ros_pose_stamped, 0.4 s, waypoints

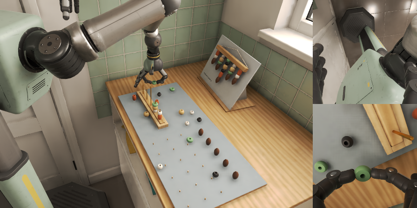R 522 -351 59, 0 -1 -100, -33 95 -1, 21, tips 0 -23 128, 23 88 139, 0 16 130, -23 86 141. L 227 -168 481, -22 3 -98, -82 -55 17, 126, tips 0 76 145, 23 -74 147, 0 -74 147, -23 -74 147. Camera -411 -705 728, 73 27 -63, 35 -94 1
right_pose: {position: {x: 0.5224, y: -0.3505, z: 0.0589}, orientation: {x: -0.165, y: 0.986, z: -0.004, w: 0.001}}
right_gripper: {position: 0.0209}
right_thumb: {thumb_x: 0.0000, thumb_y: -0.0229, thumb_z: 0.1283}
right_index: {index_x: 0.0230, index_y: 0.0882, index_z: 0.1394}
right_middle: {middle_x: 0.0000, middle_y: 0.0156, middle_z: 0.1303}
right_ring: {ring_x: -0.0230, ring_y: 0.0858, ring_z: 0.1413}
left_pose: {position: {x: 0.2269, y: -0.1684, z: 0.4808}, orientation: {x: 0.874, y: -0.474, z: -0.103, w: 0.039}}
left_gripper: {position: 0.1261}
left_thumb: {thumb_x: 0.0000, thumb_y: 0.0757, thumb_z: 0.1449}
left_index: {index_x: 0.0230, index_y: -0.0741, index_z: 0.1465}
left_middle: {middle_x: 0.0000, middle_y: -0.0741, middle_z: 0.1465}
left_ring: {ring_x: -0.0230, ring_y: -0.0741, ring_z: 0.1465}

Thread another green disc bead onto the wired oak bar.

right_pose: {position: {x: 0.4531, y: -0.3689, z: 0.1261}, orientation: {x: -0.216, y: 0.976, z: -0.003, w: 0.001}}
right_gripper: {position: 0.0067}
right_thumb: {thumb_x: 0.0000, thumb_y: -0.0194, thumb_z: 0.1269}
right_index: {index_x: 0.0230, index_y: 0.0780, index_z: 0.1446}
right_middle: {middle_x: 0.0000, middle_y: 0.0094, middle_z: 0.1276}
right_ring: {ring_x: -0.0230, ring_y: 0.0791, ring_z: 0.1447}
left_pose: {position: {x: 0.2265, y: -0.1686, z: 0.4808}, orientation: {x: 0.874, y: -0.473, z: -0.103, w: 0.039}}
